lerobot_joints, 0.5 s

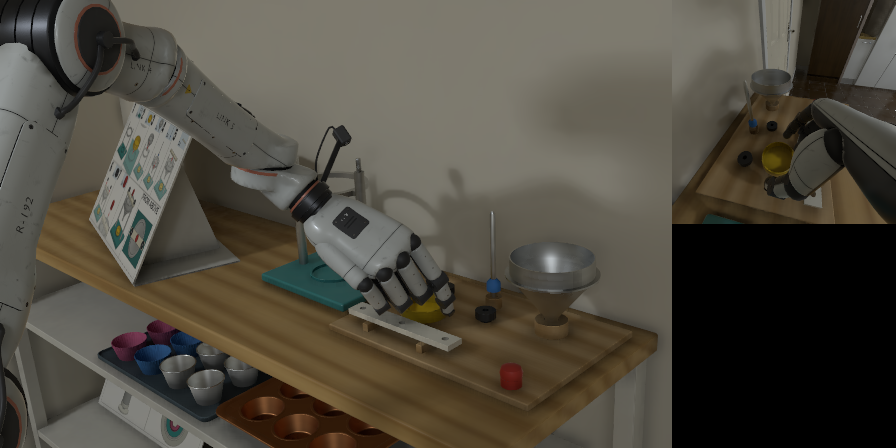R joints -44 32 94 -75 73 139, 657 309 44, 50 13 -86, 26 -97 0, 56, tips 22 14 177, 22 119 178, 9 62 105, -14 57 94, -30 55 84. Torso joints 490. Camera 171 -675 539, 33 88 -33, 92 -37 -8
{"j1.pos": -43.7, "j2.pos": 32.1, "j3.pos": 94.1, "j4.pos": -75.4, "j5.pos": 73.4, "j6.pos": 139.5, "grip.pos": 41, "thumb_x.pos": 21.6, "thumb_y.pos": 13.7, "thumb_z.pos": 176.6, "index_x.pos": 21.8, "index_y.pos": 119.5, "index_z.pos": 178.3, "middle_x.pos": 8.6, "middle_y.pos": 62.0, "middle_z.pos": 105.3, "ring_x.pos": -14.1, "ring_y.pos": 57.0, "ring_z.pos": 93.5, "little_x.pos": -29.9, "little_y.pos": 55.4, "little_z.pos": 84.2, "t1.pos": 489.9}

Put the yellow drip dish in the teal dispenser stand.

{"j1.pos": -43.4, "j2.pos": 32.8, "j3.pos": 93.6, "j4.pos": -75.6, "j5.pos": 72.8, "j6.pos": 140.0, "grip.pos": 41, "thumb_x.pos": 21.7, "thumb_y.pos": 13.4, "thumb_z.pos": 176.6, "index_x.pos": 21.8, "index_y.pos": 119.7, "index_z.pos": 178.3, "middle_x.pos": 8.7, "middle_y.pos": 61.9, "middle_z.pos": 104.6, "ring_x.pos": -14.3, "ring_y.pos": 56.9, "ring_z.pos": 92.9, "little_x.pos": -30.1, "little_y.pos": 55.4, "little_z.pos": 83.5, "t1.pos": 489.9}
